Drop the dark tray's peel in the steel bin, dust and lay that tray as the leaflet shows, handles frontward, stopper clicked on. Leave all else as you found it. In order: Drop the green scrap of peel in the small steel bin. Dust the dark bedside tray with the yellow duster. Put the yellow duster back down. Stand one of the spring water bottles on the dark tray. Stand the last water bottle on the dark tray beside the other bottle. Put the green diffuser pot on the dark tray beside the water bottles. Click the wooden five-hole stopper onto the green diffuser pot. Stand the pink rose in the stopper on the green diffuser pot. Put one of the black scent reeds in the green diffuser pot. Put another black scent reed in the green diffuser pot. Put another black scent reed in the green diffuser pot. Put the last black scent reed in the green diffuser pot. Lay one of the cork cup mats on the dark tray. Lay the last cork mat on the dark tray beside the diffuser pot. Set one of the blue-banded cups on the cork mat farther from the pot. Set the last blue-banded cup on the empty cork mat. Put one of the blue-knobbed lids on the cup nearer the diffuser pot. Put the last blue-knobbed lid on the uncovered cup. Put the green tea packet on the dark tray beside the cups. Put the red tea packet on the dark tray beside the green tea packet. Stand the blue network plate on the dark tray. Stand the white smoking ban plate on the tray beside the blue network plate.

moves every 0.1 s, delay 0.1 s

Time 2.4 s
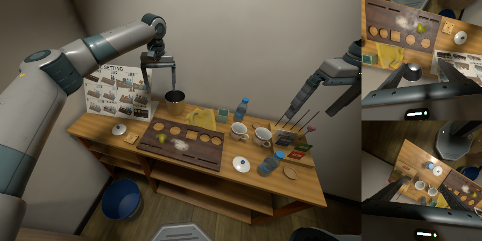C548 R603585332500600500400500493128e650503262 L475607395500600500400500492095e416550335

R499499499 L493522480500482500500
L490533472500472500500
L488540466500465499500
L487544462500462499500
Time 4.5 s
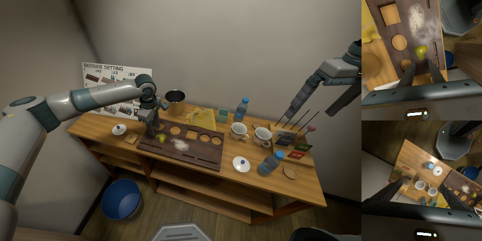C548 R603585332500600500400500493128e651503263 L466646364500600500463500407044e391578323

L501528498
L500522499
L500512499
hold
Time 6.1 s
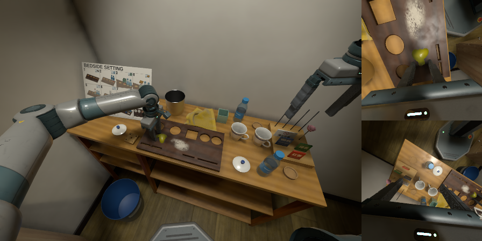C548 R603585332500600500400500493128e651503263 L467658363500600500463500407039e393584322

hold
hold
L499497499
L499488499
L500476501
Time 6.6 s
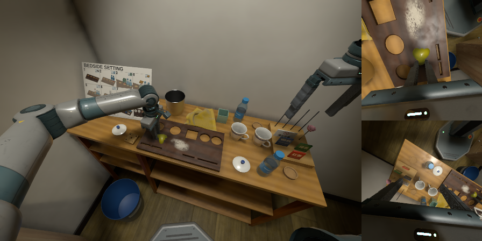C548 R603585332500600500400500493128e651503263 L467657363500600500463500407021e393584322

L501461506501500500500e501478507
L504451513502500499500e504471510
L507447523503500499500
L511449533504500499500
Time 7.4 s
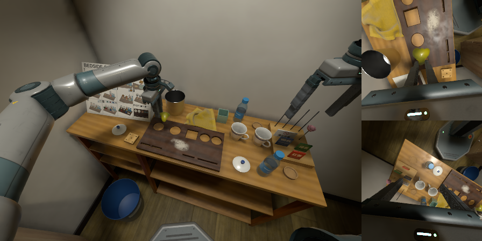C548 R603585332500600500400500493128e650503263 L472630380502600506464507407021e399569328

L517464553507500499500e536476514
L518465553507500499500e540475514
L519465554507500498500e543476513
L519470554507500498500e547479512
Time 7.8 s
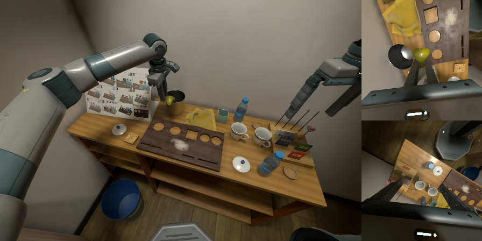C548 R603585332500600500400500493128e650503263 L478618398504599513464513408021e410561333

L518485553507500498500
L517505549507500499500
L512530538
L508548525
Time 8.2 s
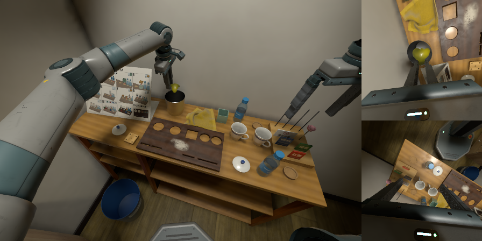C548 R603585332500600500400500493128e650503263 L485614416506598519464520409021e425556336

L503558512
L500559504
L499550500e508527496
L499537499e507519497
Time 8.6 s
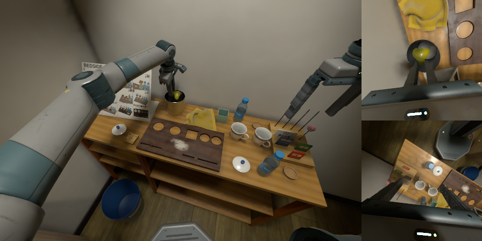C548 R603585332500600500400500493128e650503263 L486633421505598521464521409021e433565336

L499521499
hold
hold
L499499498
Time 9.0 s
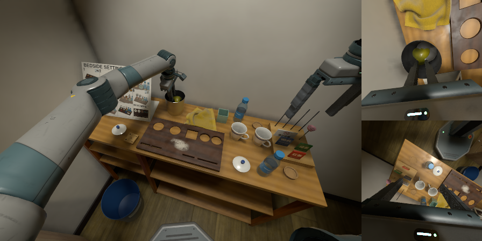C548 R603585332500600500400500493128e650503262 L486640421505598521464522409021e434570336

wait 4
L499498498
hold
hold
hold
L499499498500500499516
hold
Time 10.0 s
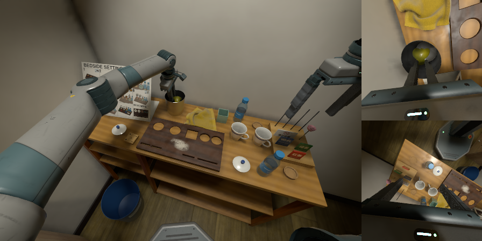C548 R603584332500600500400500493128e650503263 L486640421505598521464522409024e434570336

hold
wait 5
R500498498
R501498498501501501500
R502497498501502501500
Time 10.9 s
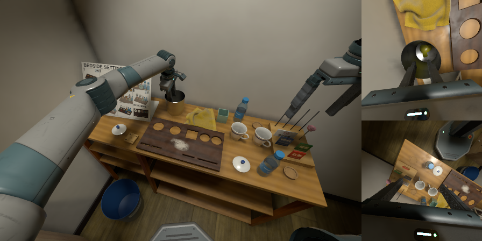C548 R603584332500600500400500493128e650503262 L486640420506598521464522409037e433570336

R503497498501503502500
R504496498502504502500
R505496498502505503500e506506492
R506496498502505503500
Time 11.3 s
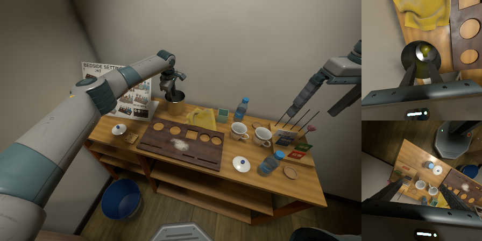C548 R604584332498600501400498496128e652505260 L486640420506598521464522409037e433570336

R507495498502506504500
R508496497502506504500
R509497497502507504500
R509498497502507505500e508516488
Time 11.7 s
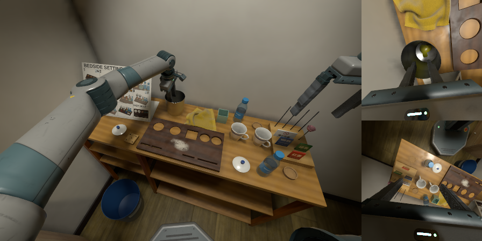C548 R607583332494600504400494502128e655510256 L486641421506598521464522409037e434570336

R509500496502507505500e508517488
R508501495501507505500e509519488
R508503495501507505500e509521489
R508506496501506505500e509523490
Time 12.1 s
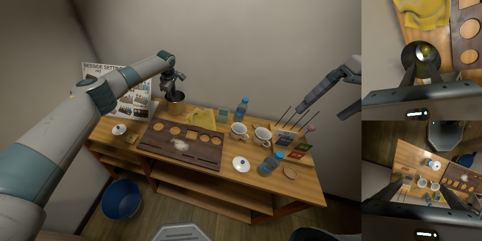C548 R610583331488599507401488510128e658516251 L486640421506598521464522409037e433570336

R508508496501506506500
R507510496500506506500
R505512496499505505500e508527495
R503513496499505505500e507528498
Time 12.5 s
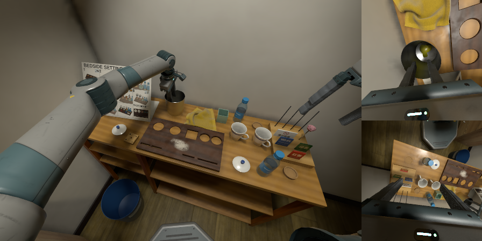C548 R613586330482598509403480517128e661525247 L486640421506598521464522409037e433570336

R501515497499504505500e506531502
R499516498499503505500e506532502
R496517500498502505500e505534508
R493516502498502505500e504536512
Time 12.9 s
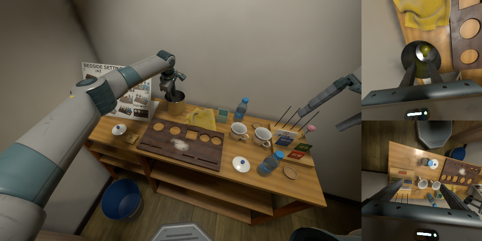C548 R614591330476597509406475522128e663534246 L486640421506598521464522409037e433570336

R490516504498501505500e503536515
R487516505498500505500e503536516
R484515506498499504500e500534519
R482513508498499504500e499532523
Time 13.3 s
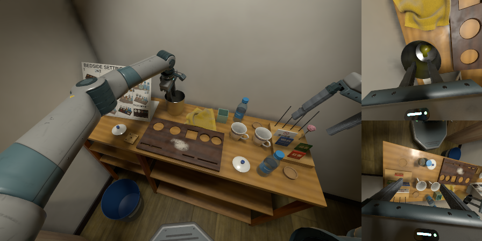C548 R611597331470595507408470524128e665544249 L486640421506598521464522409037e433570336

R480512509498498503500e497529525 Le505500501
R479510510499497502500e497527527
R477509511499496501500e495522531
R476507512498496501500e494519533
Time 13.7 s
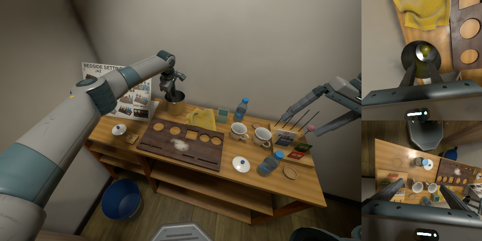C548 R606601334467594504409467524128e664553256 L486641421506598521464522409037e433570336

R476505513498495500500e492514535
R476503513499495499500e491509535
R476501513499495498500e490506535
R477499513500495497500e490502533
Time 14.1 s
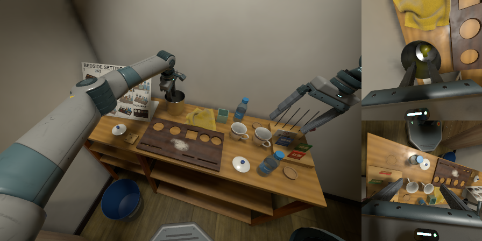C548 R598604339466594500408466519128e662558266 L486640420506598521464522409037e433570336

R478498513500495496500e488499535
R480496513500495496500e488497533
R481495512500495495500e488493532
R482493511500495494500e488490531
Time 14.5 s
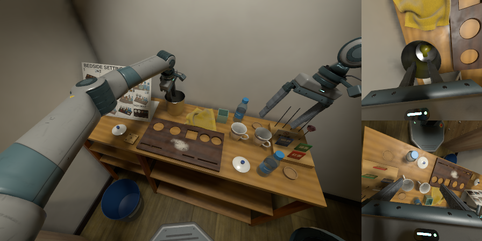C548 R590604343470595497406470514128e658558277 L486641420506598521464522409037e433570336

R484492511501495494500e487487530
R486491511501496493500e487487528
R488490510501496493500e487485526 Le505499500
R489490509501496493500e487484524
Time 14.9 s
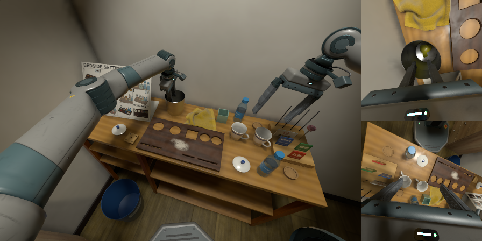C548 R585602347476597496403477508128e654554286 L486640420506598521464522409037e433570335

R491490509501497493500e488484521
R492489508502497493500e488481519
R494489508502498493500e488483518
R495488507502498493500e489481515
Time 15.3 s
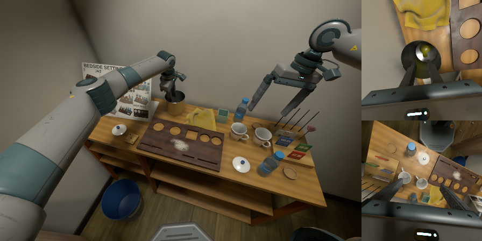C548 R582599351484599496401484504128e651548293 L486641420506598521464522409037e433570335

R496489506501498493500e489483515
R497490505501498494500e490485513
R498490505502499494500e491486511
R499491504502499495500e492487509
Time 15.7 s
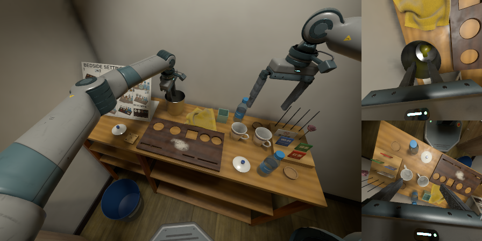C548 R581595353492600498400492502128e647542297 L486640420506598521464522409037e433570335

R499492503501499495500e493489508
R499493502501500496500e493489507
R499494502501500497500e494491506
R499495501501500498500
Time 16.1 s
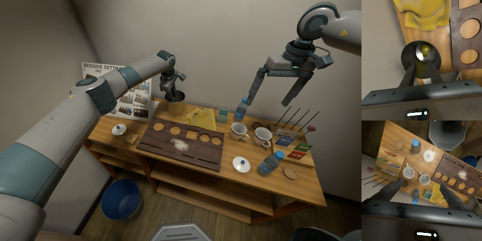C548 R581593355497600499400497501128e645538300 L486640420506598521464522409037e433570336

R499496500
R499497499500500499500
hold
hold
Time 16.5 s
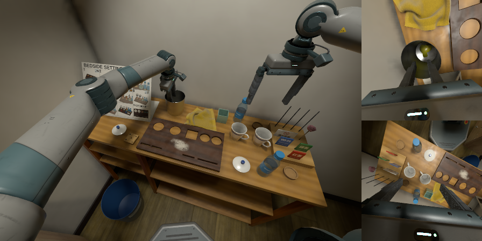C548 R581592356499600500400499501128e645536300 L486640420506598521464522409037e433570335

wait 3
R499498498
R498498497
hold
R498498498
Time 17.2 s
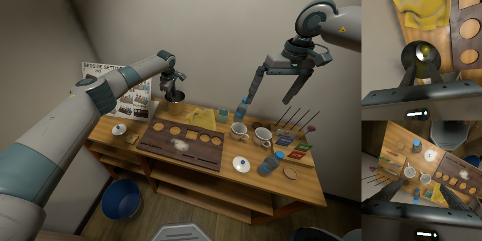C548 R581592355500600500400500501128e644536300 L486640420506598521464522409037e433570335

hold
hold
R493505504500506500460 L499488499
R486513510501513500460 L498476498
R477524519500523500460 L496459496
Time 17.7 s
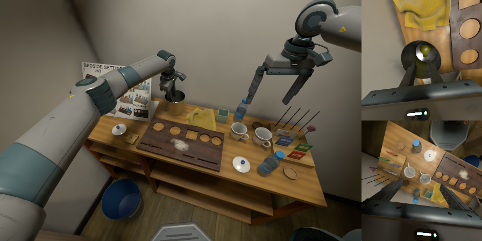C548 R580592356500600500400500502119e644536301 L486640420506598521464522409037e433569336

R469532525500531500481 L492449492
R464537530500537500500e470508536 L482446484499500501500
R461540532501540500500e466510538 L471450475498500501500
R461540533501541500500e463511538 L460460465496500501500
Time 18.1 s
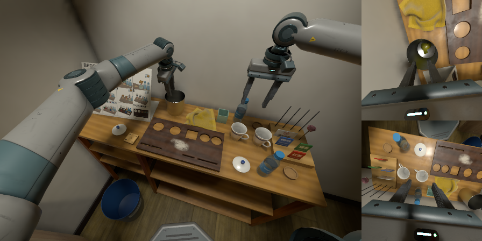C548 R572602363500600499406500533070e637538310 L484625418506598521464522409037e428562336

R460541533501541500500 L454468459496500501500
R460541533501541500500 L450476456495500501500e443490486
R461541533501541500500 L448481455495501501500e442492482
R461541533501542500500 L447484455495501501500e443494479
